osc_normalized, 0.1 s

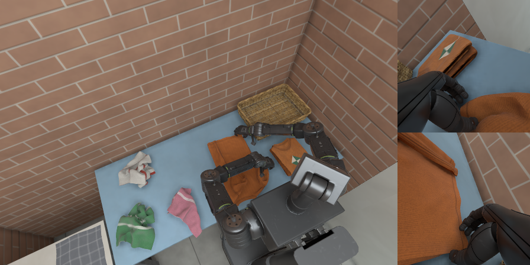R 612 -156 16, 19 -11 -98, 73 68 7, 34, tips 13 16 104, 18 63 105, 3 63 105, -11 63 102, -23 64 92. L 340 -177 16, 0 3 -100, 10 99 3, 34, tips 13 -16 105, 17 -63 105, 3 -62 105, -11 -63 102, -23 -64 91. Base. Camera -13 329 1328, 50 -16 -85, -41 -91 -7

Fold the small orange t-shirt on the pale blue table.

[0.002, -0.001, -0.005, 0.000, 0.000, 0.000, 0.16, 0.000, 0.000, 0.000, 0.000, 0.000, 0.000, 0.000, 0.000, 0.000, 0.000, 0.000, 0.000, 0.000, 0.000, 0.000, -0.001, 0.002, -0.005, 0.000, 0.000, 0.000, 0.16, 0.000, 0.000, 0.000, 0.000, 0.000, 0.000, 0.000, 0.000, 0.000, 0.000, 0.000, 0.000, 0.000, 0.000, 0.000, 0.000, 0.000, 0.000]
